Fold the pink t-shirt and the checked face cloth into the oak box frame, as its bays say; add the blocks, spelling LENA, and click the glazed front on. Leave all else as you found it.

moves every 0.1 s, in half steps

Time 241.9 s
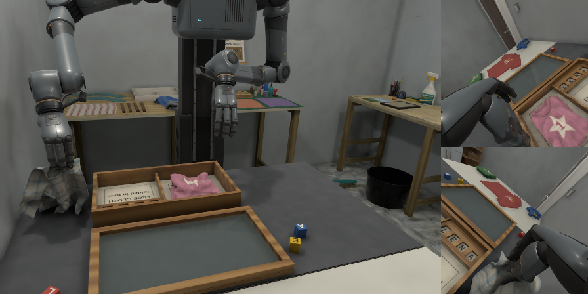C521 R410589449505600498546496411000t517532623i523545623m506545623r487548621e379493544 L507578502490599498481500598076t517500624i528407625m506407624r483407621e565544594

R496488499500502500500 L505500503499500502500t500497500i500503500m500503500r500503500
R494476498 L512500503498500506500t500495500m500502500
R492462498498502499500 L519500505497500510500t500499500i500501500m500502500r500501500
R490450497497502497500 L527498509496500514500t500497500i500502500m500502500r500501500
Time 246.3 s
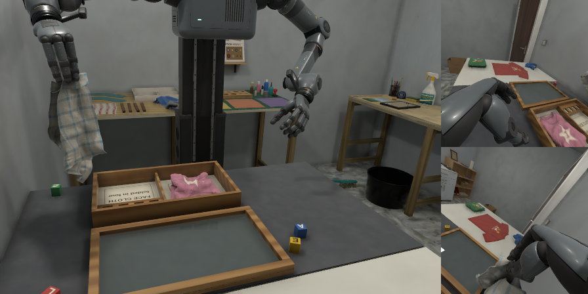C521 R424530441522597487544478413000t517532623i523545623m506545623r487548621e376479553 L558578516428567481474500597070t517496624i527410625m506410624r484410621e609505624

hold
hold
hold
hold
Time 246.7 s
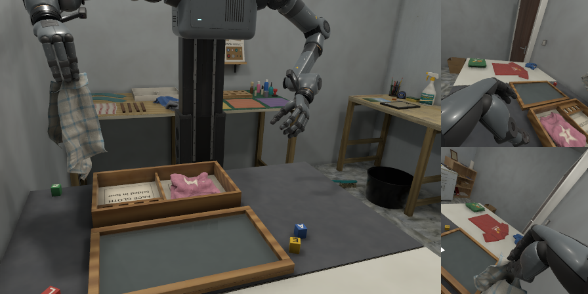C521 R424530441522597487544478413000t517532623i523545623m506545623r487548621e376479553 L558578516428567481474500597070t517496624i527410625m506410624r484410621e609505624

hold
hold
hold
hold
